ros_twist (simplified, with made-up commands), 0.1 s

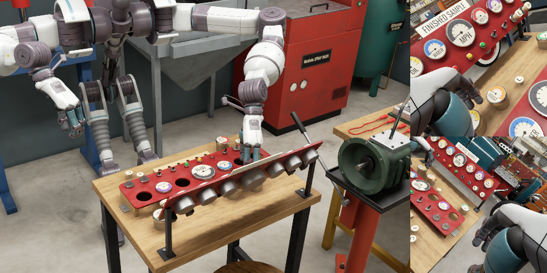R 615 -354 1072, 0 0 -100, 94 34 0, 35, tips 21 30 153, 33 86 155, 9 86 154. L 830 185 912, -1 -8 -100, -95 32 -2, 66, tips 21 -15 153, 34 -101 155, 9 -102 155. Base. Camera 1916 -585 1806, -75 42 -51, 47 88 3

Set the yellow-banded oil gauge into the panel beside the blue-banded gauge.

right_twist: {linear: {x: 0.000, y: 0.000, z: 0.000}, angular: {x: 0.00, y: 0.00, z: 0.00}}
right_gripper: {position: 0.035}
right_thumb: {thumb_x: 0.000, thumb_y: 0.000, thumb_z: 0.000}
right_index: {index_x: 0.000, index_y: 0.000, index_z: 0.000}
right_middle: {middle_x: 0.000, middle_y: 0.000, middle_z: 0.000}
left_twist: {linear: {x: 0.057, y: 0.030, z: -0.001}, angular: {x: 0.06, y: -0.10, z: -1.03}}
left_gripper: {position: 0.066}
left_thumb: {thumb_x: 0.000, thumb_y: 0.000, thumb_z: 0.000}
left_index: {index_x: 0.000, index_y: 0.000, index_z: 0.000}
left_middle: {middle_x: 0.000, middle_y: 0.000, middle_z: 0.000}
cmd_vel: {linear: {x: 0.000, y: 0.000}, angular: {z: 0.00}}
